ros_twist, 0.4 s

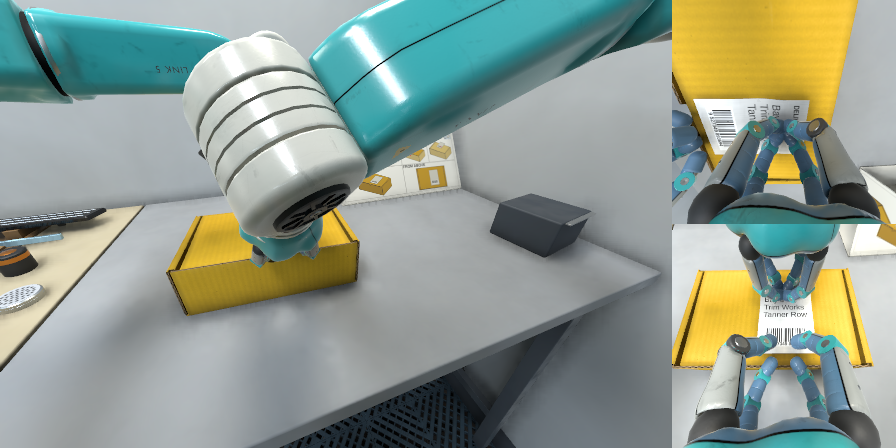R 439 73 923, 71 21 -67, -27 -81 -53, 26, tips 0 -19 123, 19 0 123, 0 20 123, -20 0 123. L 531 100 910, 0 3 -100, 49 87 3, 0, tips 0 6 121, 4 0 121, 0 -6 121, -5 0 121. Base. Head 0 29. Camera 166 0 1090, 88 0 -48, 0 -100 0

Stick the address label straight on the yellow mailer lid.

right_twist: {linear: {x: -0.017, y: -0.095, z: 0.035}, angular: {x: -0.02, y: 0.06, z: 0.00}}
right_gripper: {position: 0.026}
right_thumb: {thumb_x: 0.000, thumb_y: 0.000, thumb_z: 0.000}
right_index: {index_x: 0.000, index_y: 0.000, index_z: 0.000}
right_middle: {middle_x: 0.000, middle_y: 0.000, middle_z: 0.000}
right_ring: {ring_x: 0.000, ring_y: 0.000, ring_z: 0.000}
left_twist: {linear: {x: -0.012, y: -0.016, z: 0.025}, angular: {x: -0.01, y: 0.00, z: 0.02}}
left_gripper: {position: 0.000}
left_thumb: {thumb_x: 0.000, thumb_y: 0.000, thumb_z: 0.000}
left_index: {index_x: 0.000, index_y: 0.000, index_z: 0.000}
left_middle: {middle_x: 0.000, middle_y: 0.000, middle_z: 0.000}
left_ring: {ring_x: 0.000, ring_y: 0.000, ring_z: 0.000}
cmd_vel: {linear: {x: 0.000, y: 0.000}, angular: {z: 0.000}}
head: {pan: 0.00, tilt: 0.00}
